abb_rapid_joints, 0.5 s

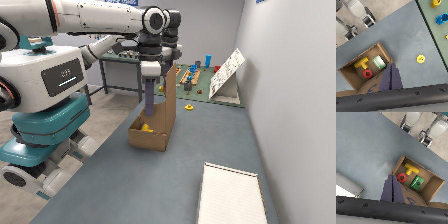R joints 134 13 -126 70 -42 89 24, 503 -109 986, -3 -2 -100, -30 95 -1, 2. L joints 122 18 -107 64 -60 100 14, 529 135 988, -2 3 -100, 49 87 2, 2. Torso joints 215. Base. Camera 615 -545 1255, -10 85 -52, 99 13 3
T_ROB_R: MoveAbsJ [134.1,12.7,-125.9,70.1,-42.1,89.4,24.3], vmax, fine, tool0;
T_ROB_R: g_MoveTo 1.9;
T_ROB_L: MoveAbsJ [122.1,17.7,-107.3,63.6,-60.3,100.2,13.9], vmax, fine, tool0;
T_ROB_L: g_MoveTo 1.9;
Set_torso [215.3];
Set_base [0.0,0.0,0.0];

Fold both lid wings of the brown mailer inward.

T_ROB_R: MoveAbsJ [141.7,14.8,-126.9,88.2,-46.0,74.3,62.9], vmax, fine, tool0;
T_ROB_R: g_MoveTo 0.1;
T_ROB_L: MoveAbsJ [129.0,24.7,-110.7,86.0,-61.7,84.8,53.4], vmax, fine, tool0;
T_ROB_L: g_MoveTo 0.4;
Set_base [0.1,-0.1,0.0];
